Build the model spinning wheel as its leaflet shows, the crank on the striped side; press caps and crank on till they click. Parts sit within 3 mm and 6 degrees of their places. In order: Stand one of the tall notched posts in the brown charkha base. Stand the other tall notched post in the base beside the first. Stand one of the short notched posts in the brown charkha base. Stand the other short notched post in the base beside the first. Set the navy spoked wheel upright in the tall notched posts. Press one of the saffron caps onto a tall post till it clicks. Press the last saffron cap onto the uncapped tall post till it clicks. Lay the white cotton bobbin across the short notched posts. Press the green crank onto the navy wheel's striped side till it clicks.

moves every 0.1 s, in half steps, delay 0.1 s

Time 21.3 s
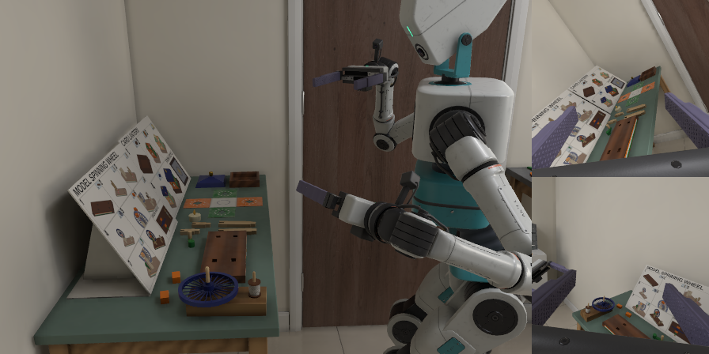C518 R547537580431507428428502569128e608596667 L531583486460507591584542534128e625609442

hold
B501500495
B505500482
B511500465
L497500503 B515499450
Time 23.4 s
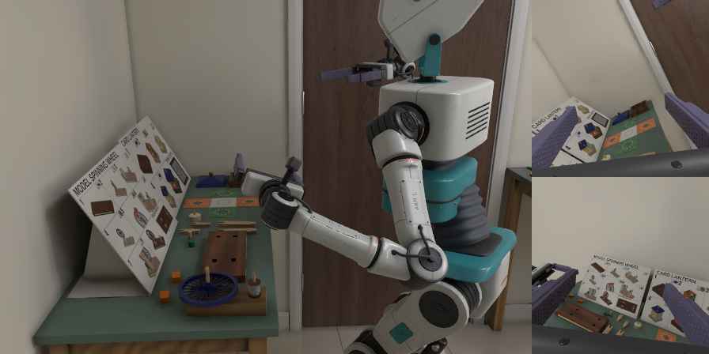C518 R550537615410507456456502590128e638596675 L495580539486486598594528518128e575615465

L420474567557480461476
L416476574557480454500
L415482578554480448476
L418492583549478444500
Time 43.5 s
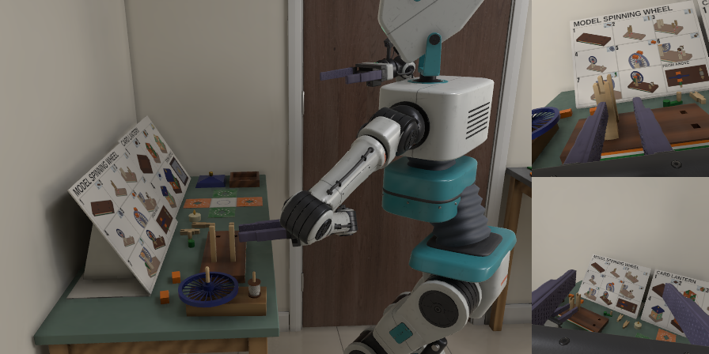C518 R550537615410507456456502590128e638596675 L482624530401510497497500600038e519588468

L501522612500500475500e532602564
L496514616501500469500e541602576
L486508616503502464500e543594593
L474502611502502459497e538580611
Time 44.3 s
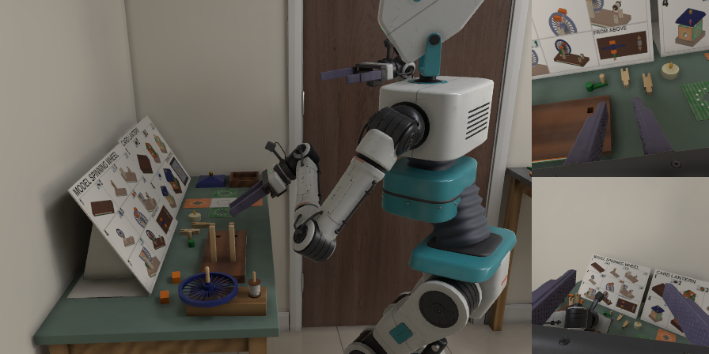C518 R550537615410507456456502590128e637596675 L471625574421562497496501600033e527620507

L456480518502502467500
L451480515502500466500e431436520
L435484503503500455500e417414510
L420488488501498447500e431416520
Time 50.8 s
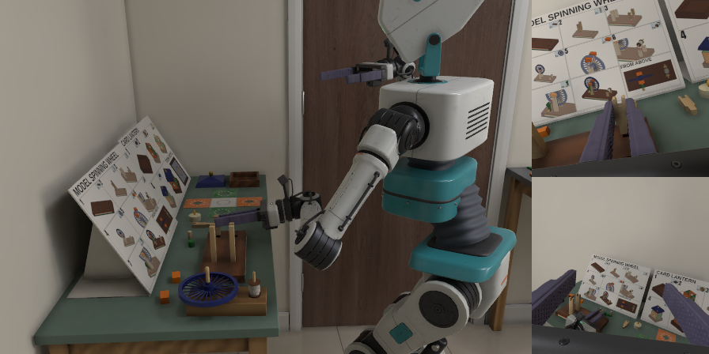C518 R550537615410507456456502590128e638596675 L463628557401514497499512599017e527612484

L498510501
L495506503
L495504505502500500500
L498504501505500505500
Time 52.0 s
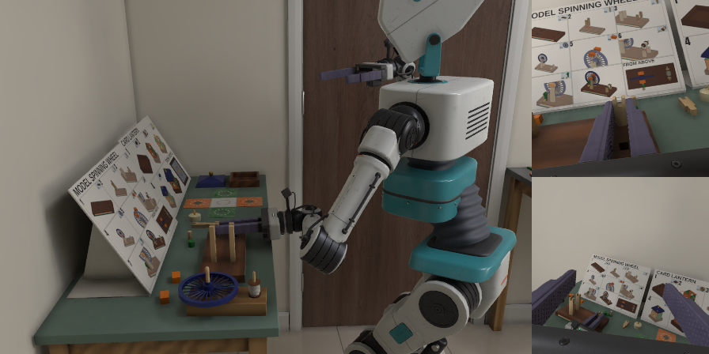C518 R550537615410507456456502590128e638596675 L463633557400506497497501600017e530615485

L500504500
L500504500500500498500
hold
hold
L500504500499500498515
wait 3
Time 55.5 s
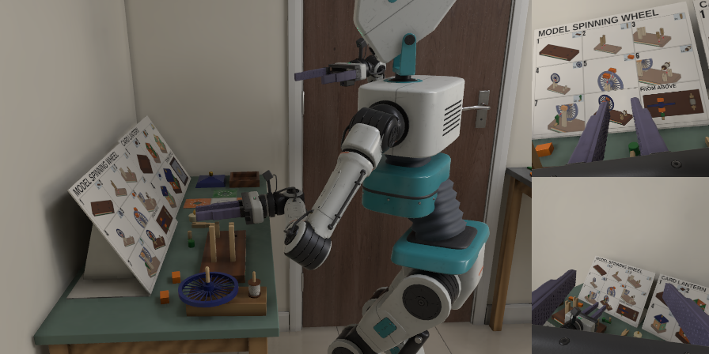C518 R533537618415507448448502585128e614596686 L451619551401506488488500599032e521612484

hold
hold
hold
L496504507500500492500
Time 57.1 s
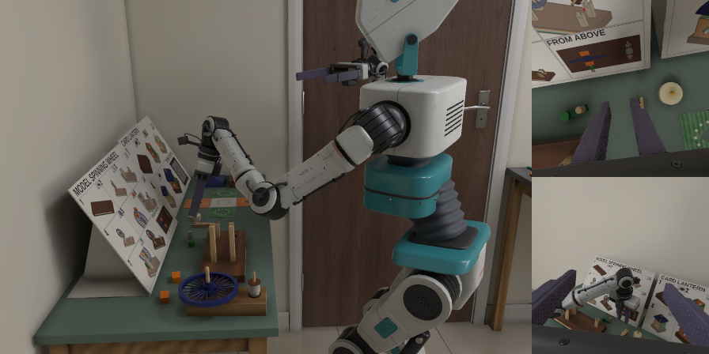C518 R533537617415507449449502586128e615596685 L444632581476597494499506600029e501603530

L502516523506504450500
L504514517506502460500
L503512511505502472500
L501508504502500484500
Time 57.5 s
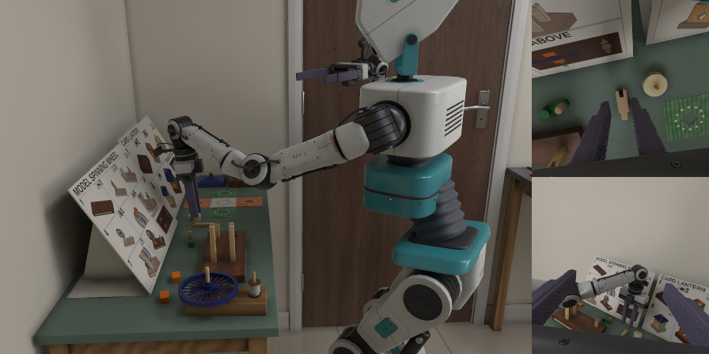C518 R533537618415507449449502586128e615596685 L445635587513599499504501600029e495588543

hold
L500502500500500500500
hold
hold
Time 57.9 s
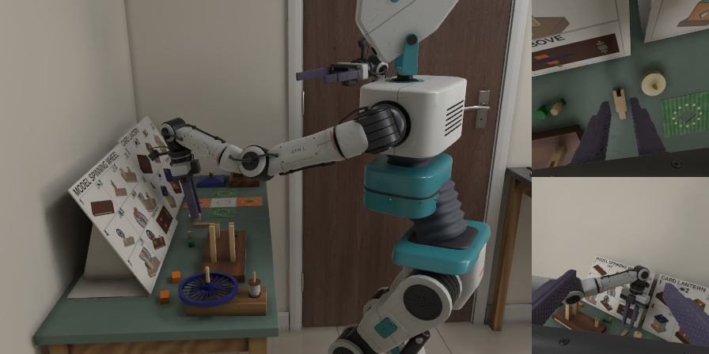C518 R533537617415507448448502586128e615596685 L445635587518598499504500600029e494583546

hold
L500508498
L500516498
L500522498
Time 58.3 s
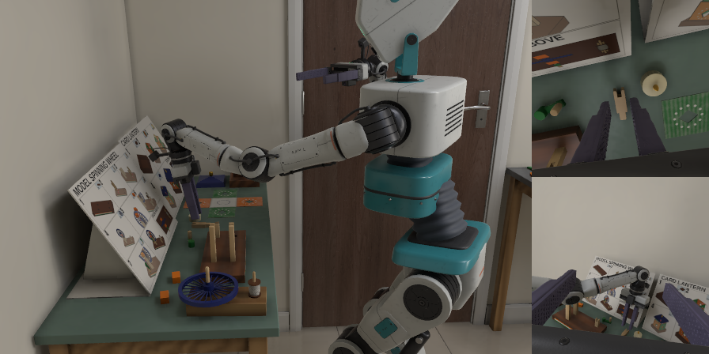C518 R533537617415507448448502586128e615596685 L445636587517598499504500600029e494584546

L502528499
L502528500
L500524500
L500516500
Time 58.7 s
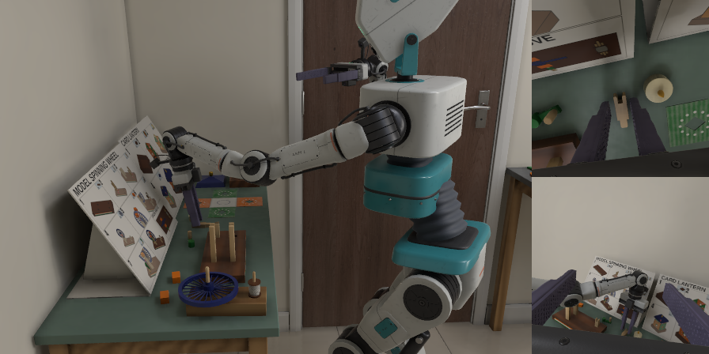C518 R533537617415507448448502586128e615596685 L446642587517598499504500600029e495586545

L500512500
hold
hold
L500498502500500500471
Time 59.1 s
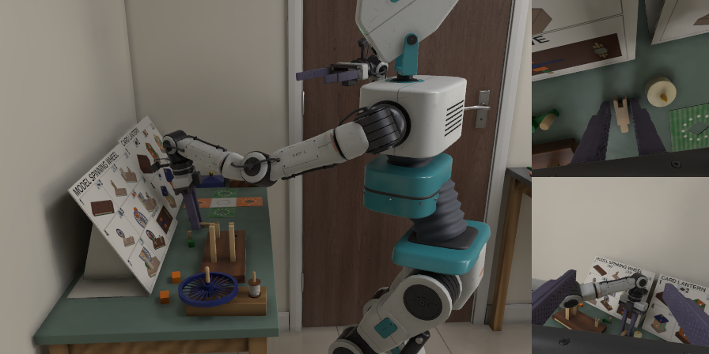C518 R533537617415507448448502586128e615596685 L446644587517598499504500600029e496587545

L500500500
L500500500
hold
hold
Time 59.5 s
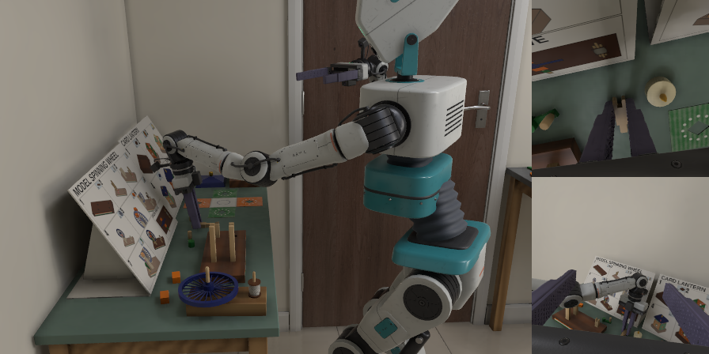C518 R533537617415507448448502586128e615596685 L446644587517598499504500600017e496587545

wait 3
L500492500500500502500
L500484498500500506500
L501476494501500515500
L504470493498502524500
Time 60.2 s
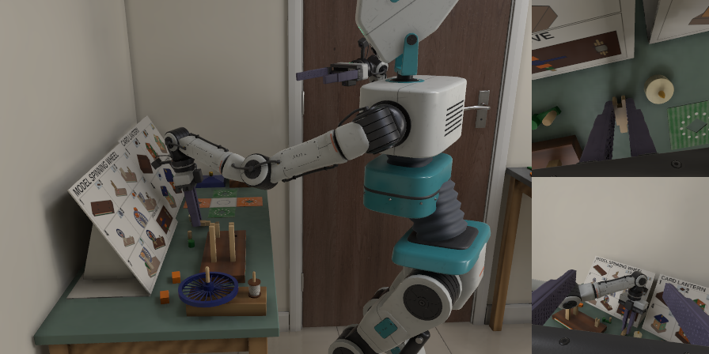C518 R533537618415507448448502586128e615596685 L446642587513599499504500600017e496588544

L509468490497502536500
L512470486496500542500
L515470483496500549500
L521470481497502555500
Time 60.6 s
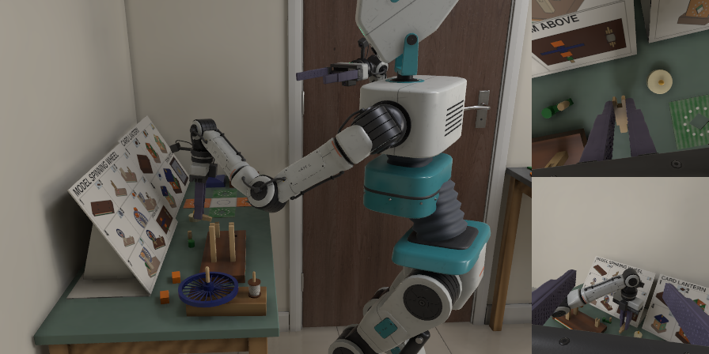C518 R533537617415507448448502586128e615596685 L448635584484599497504503600017e500600535

L530470479495502561500
L538470470494502565500
L545474462496502567500
L553478451496502567500
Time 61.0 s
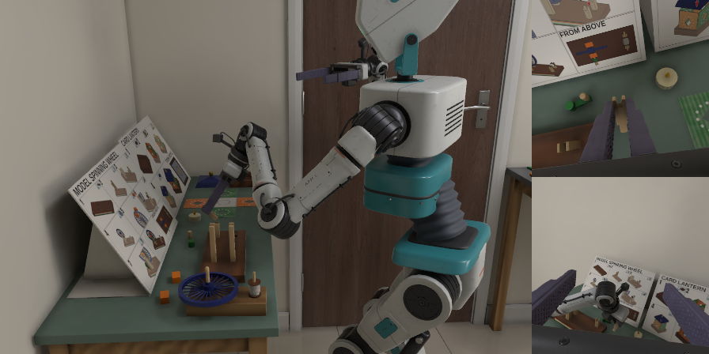C518 R533537618415507448448502586128e615596685 L455628578440580496503508600017e507611520

L562482443496500565500
L563488435495500561500e551518412
L559496436497500553500e567524420
L548504446498500541500e575524432
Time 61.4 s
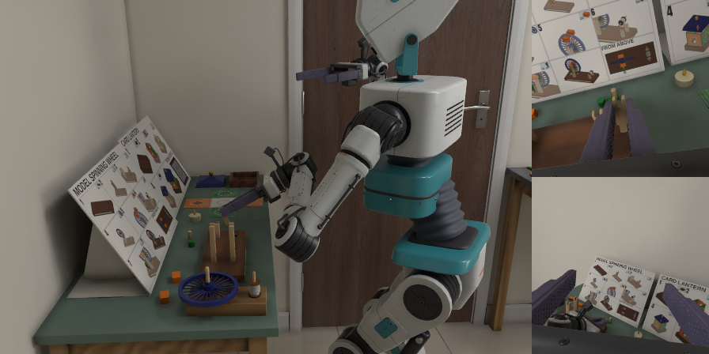C518 R533537617415507448448502586128e615596685 L470625564409540495499510599017e520617495

L534508461497500528500e566518450
L518512478498500516500e544510472
L507512489498500508500e524506485
hold
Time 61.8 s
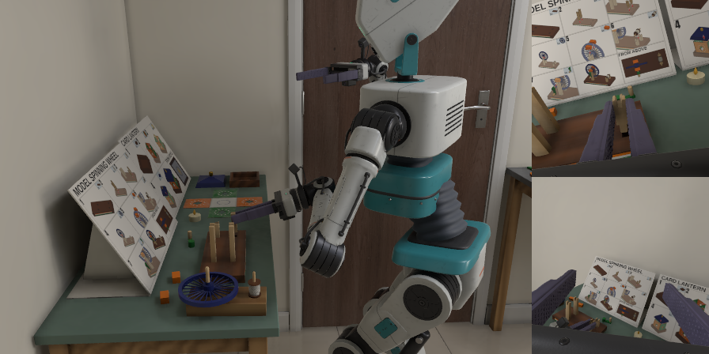C518 R533537617415507448448502586128e615596685 L475627558404527495498511599017e530619488

L500502500
hold
hold
L500504500
L498508500498498500500e516508502
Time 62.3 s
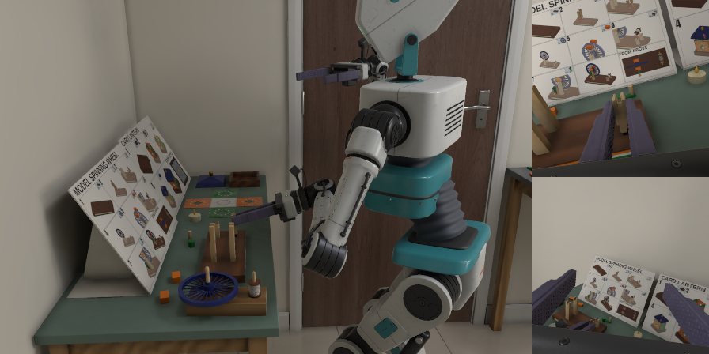C518 R533537617415507448448502586128e615596685 L475627558404526495498512599017e531619487

L496512499e522512503
L496512501e518510502
L497508503
L497504503502500500500
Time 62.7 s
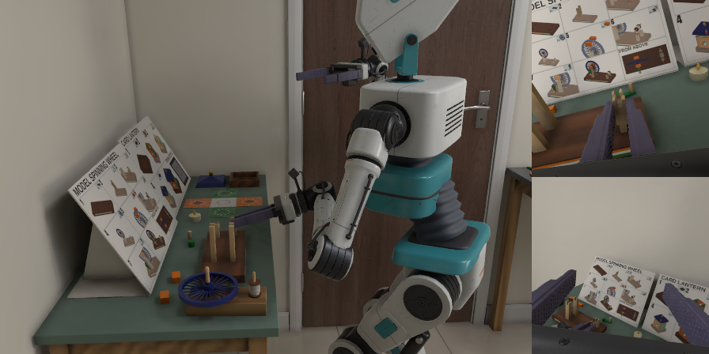C518 R533537617415507448448502586128e615596685 L474630558404527494497512599017e534621488

L498502501505500503500
L500502500509500506500
L502504499510500509500
L502506499512500509500
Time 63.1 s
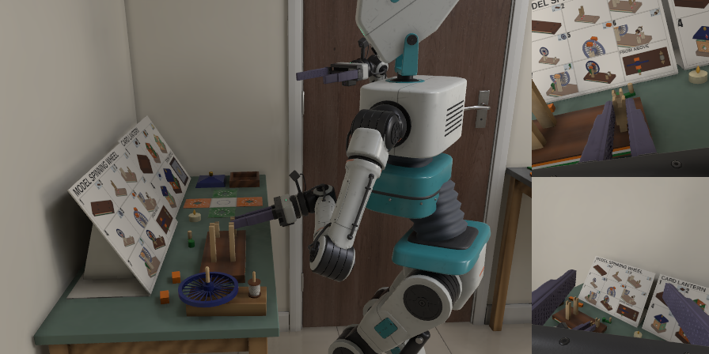C518 R533537617415507448448502586128e615596685 L474630558403524495496508600017e535621487

L502510499510500509500
L502514499507500506500
L500514498505500503500
L500512498
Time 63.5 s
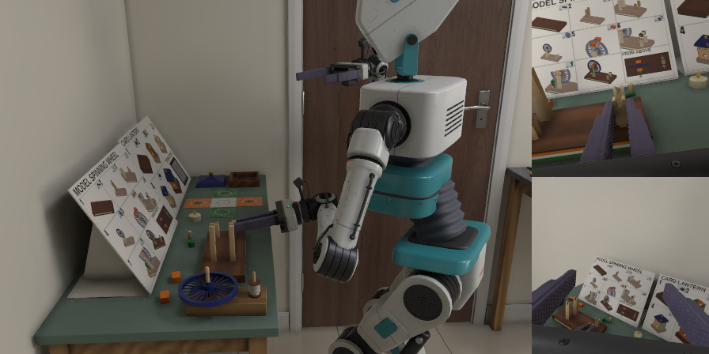C518 R533537617415507448448502586128e615596685 L475632557402518495496502600017e537621485

hold
hold
L500504500
hold
hold
L500504500500500498515
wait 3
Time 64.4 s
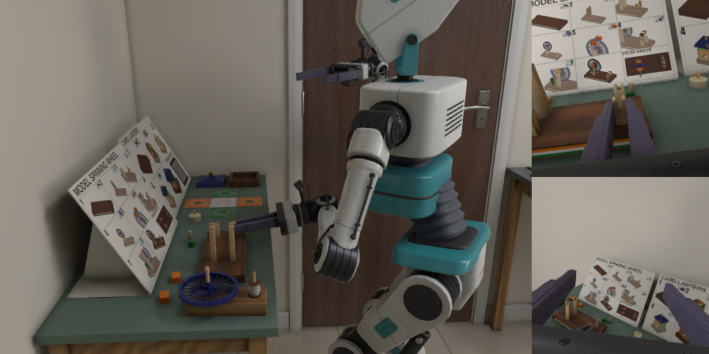C518 R533537617415507448448502586128e615596685 L475633557402518496496500600017e537621485

hold
hold
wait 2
L500494500
L500486500
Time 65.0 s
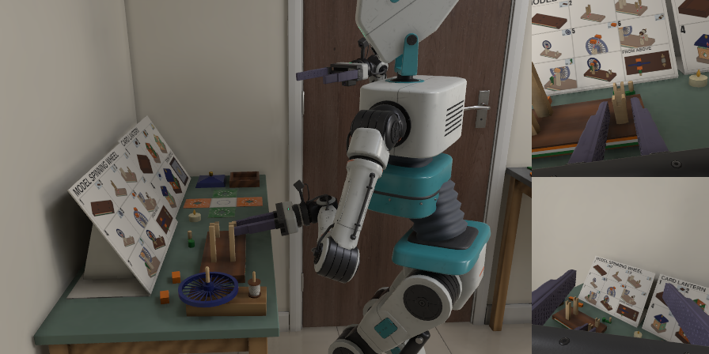C518 R533537617415507448448502586128e615596685 L475633557402518496496500600032e537621485

L500474500
L500464500
L501450502
L502438509e501510519
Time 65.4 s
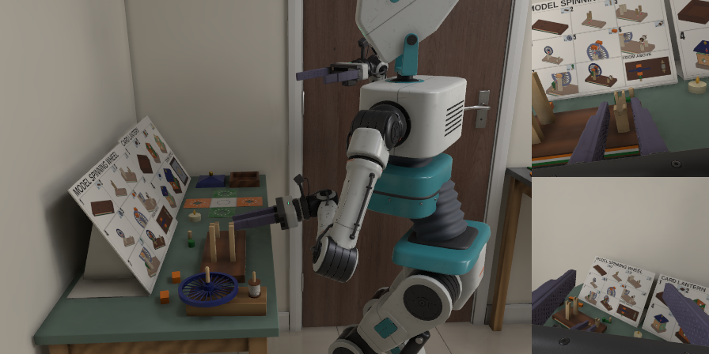C518 R533537617415507448448502586128e615596685 L475628557402519496496500600032e536621485

L508440527e525530541
L514450543500500502500e542542564
L519468556e543542577
L522482559e545536577
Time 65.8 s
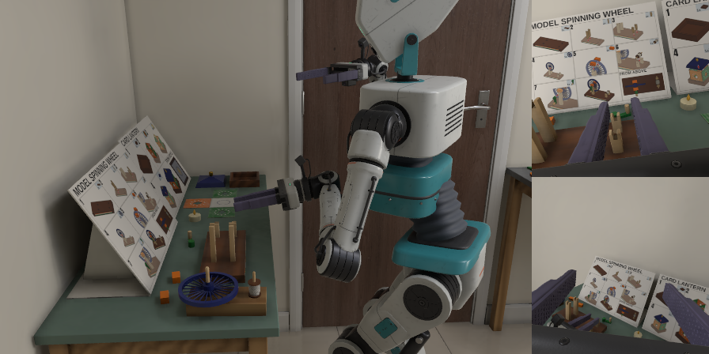C518 R533537617415507448448502586128e615596685 L477616563402519496496500600032e541626494

L520494550e535524560
L516502535
L508502518
hold
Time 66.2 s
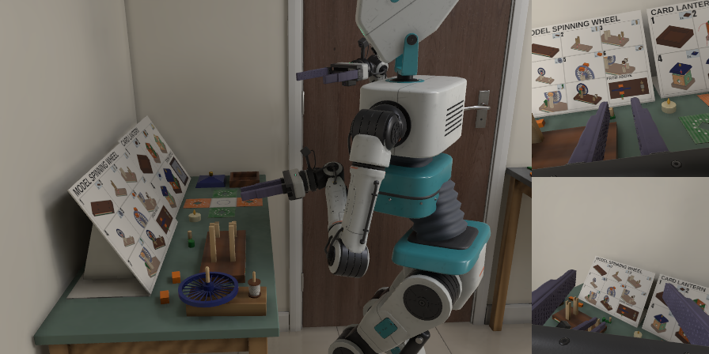C518 R533537618415507448448502586128e615596685 L481614573402518496496501600032e548632507

hold
hold
B500500502
B501500510
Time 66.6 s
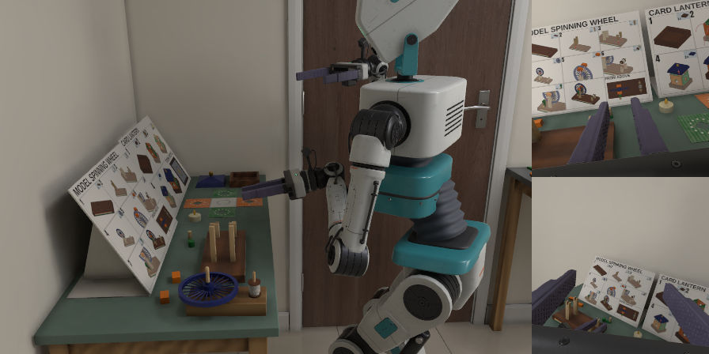C518 R533537617415507448448502586128e615596685 L481614574402518496496500600032e548632508

B502500521
L499502498 B503500533
B503500543
R499500498 L500500498 B504500552
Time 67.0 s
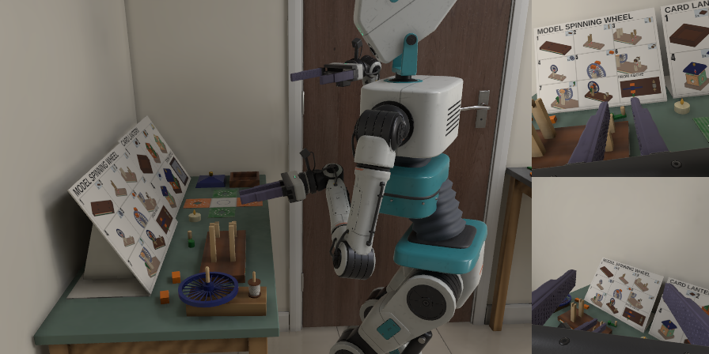C518 R529537612419507442442502581128e607596686 L480614565402518488488500599032e551632505

B505500559
B506501566
B507501571
B507500575
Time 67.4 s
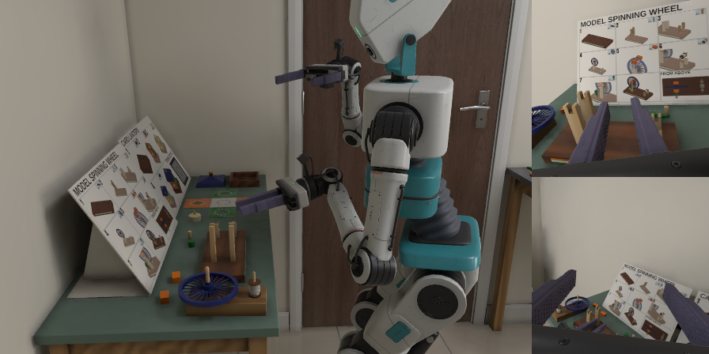C518 R519537597431507428428502569128e583596685 L480614542406518470470500595032e560632496

L500500498500498500500 B507500577
B506501578
B506501576
L500500500 B506500573
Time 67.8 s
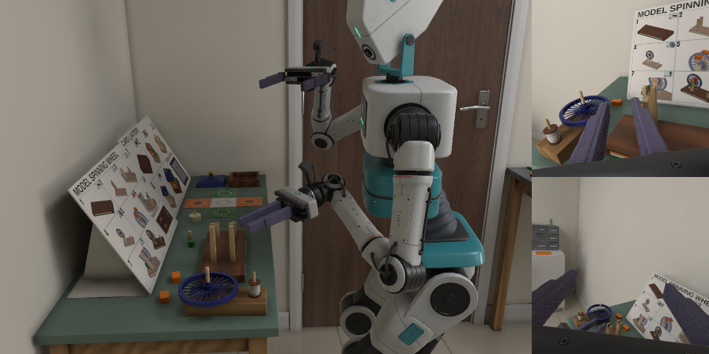C518 R510537577450507414413502550128e553596677 L486614513416518449448500585032e574632489

B506500569
B506500563
B505500555
B504500547
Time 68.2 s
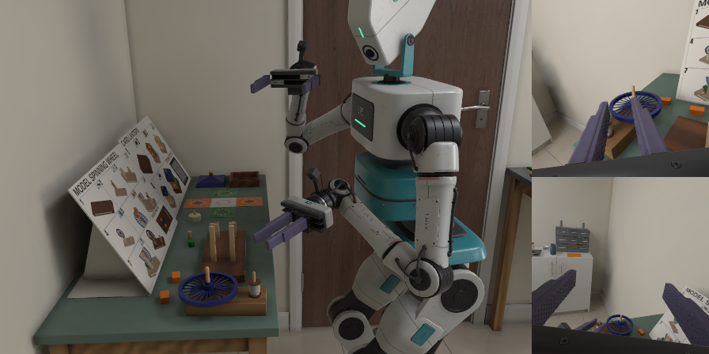C518 R507537558469507405405502531128e527596664 L497614491428518433432500573032e589632485

L500500502 B503500537
B503500527
R500500502 B502500516
L498498501
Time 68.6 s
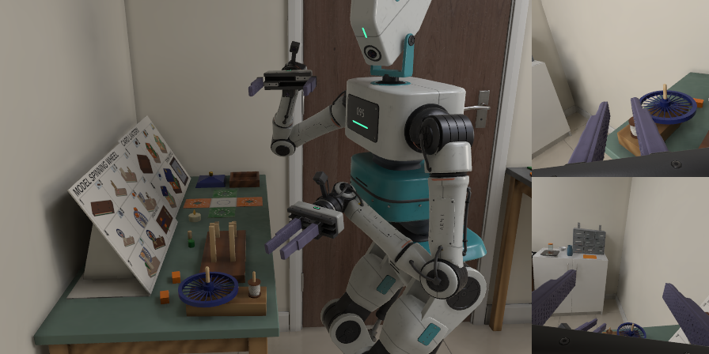C518 R507537549479507403402502521128e514596655 L503614481436518425424500565032e597632484

L500498502500502500500
hold
L500502500500500500500
hold
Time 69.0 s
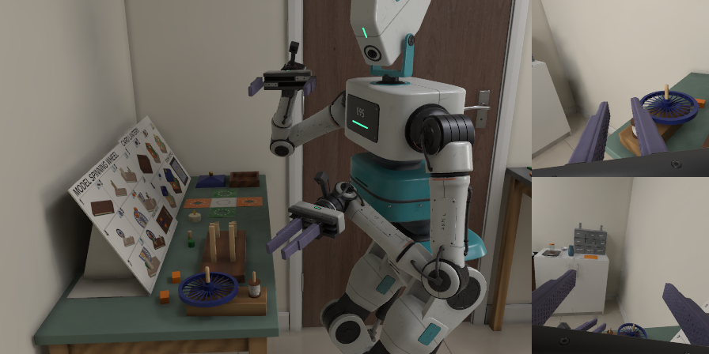C518 R507537548479507402402502521128e514596654 L504614481435518426425500566032e597632484

hold
R491508504502502499500 L488500505505504505500
R479520511505504497500 L477502511514510512500
R464536520507508496500 L461502517525518516500
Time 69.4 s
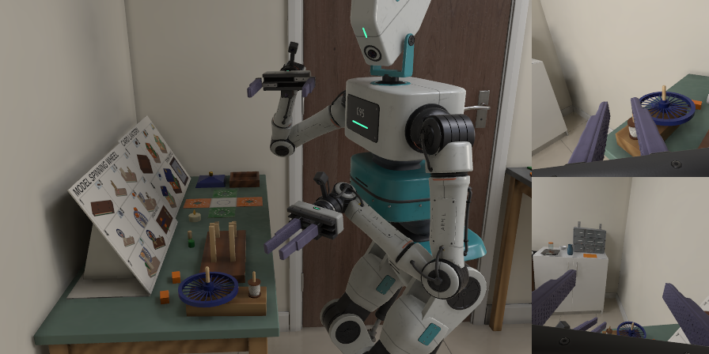C518 R506539549478508403402502522128e514596655 L502614482433518428426496567032e597632484

R448548526510512494500 L446502526535524523500
R430560534513518491500 L433500531547528528500
R418570539515522489500 L428502532555530526500
R419576544519524488500 L433502529563528522500
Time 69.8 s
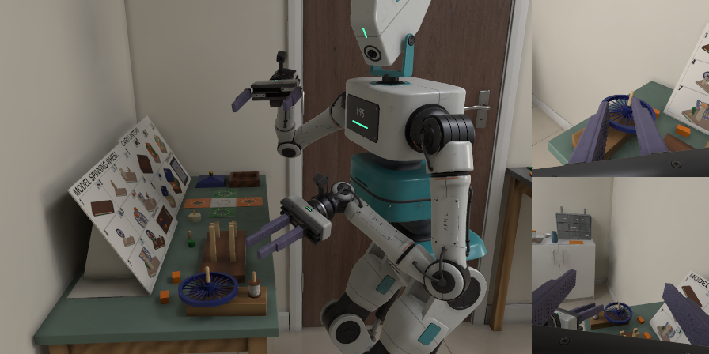C518 R493550556469518407406506533128e520599661 L489614487418524447442463573032e597631480

R425578545522526485500 L438502526568522517500
R429580546527532482500 L447502516570514509500
R429582546530536481500 L455502507572506501500
R434580550534540480500 L463502499573498496500
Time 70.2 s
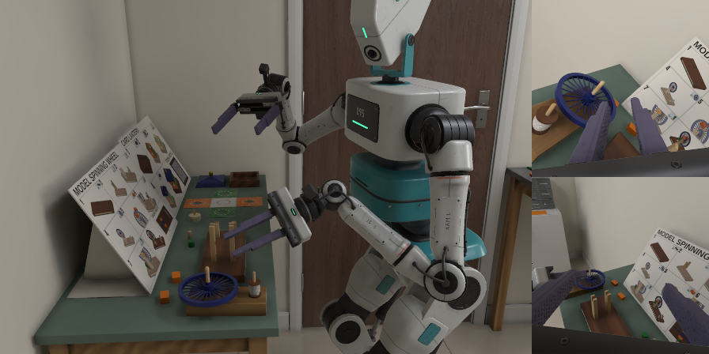C518 R477568565453538420416508553128e525597668 L476615491410535474457425550032e594630477

R440580551536544478500 L469502492572490493497
R449570547534542478500 L477502484568482490500
R459556539530536481500 L482502481567476486500
R472538528522526487500 L486500480565472485500
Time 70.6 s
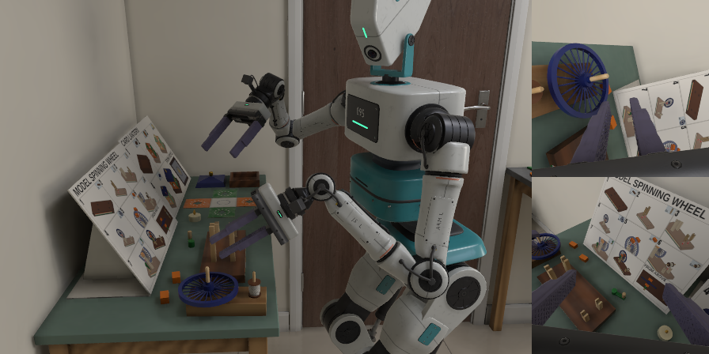C518 R464584576441563450437504578128e518591666 L470615489414550489450413500029e585630482

R483526518515516491500 L489498477563466487500
R491514510507508496500 L492498475563462487500e441492553
L493498478561460488500e441486553
L495496480559458488500e445482548
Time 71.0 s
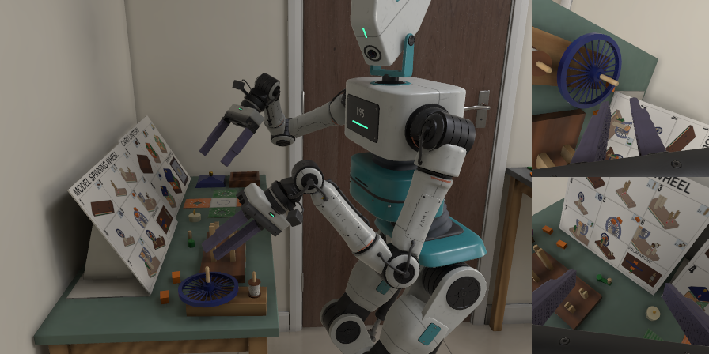C518 R461589579440571462447500584128e514589662 L468615484422562496449432447029e572629492

L495496478558458490500e446480542
L495496480558456492500e451478541
L496496483556456491500e453476538
L497494487551460492500
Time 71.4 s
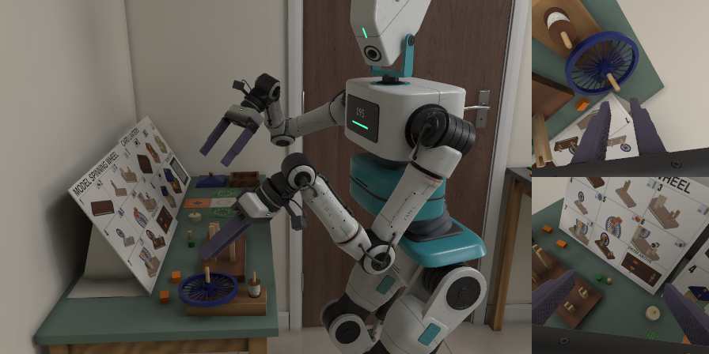C518 R461589579440571462446500584128e514589661 L466614480427569501469469410029e560625502

L497496489543466494500e474482514
L498498491530476495500e489492493
L500498494519484499500e496496493
L499498498508492500500
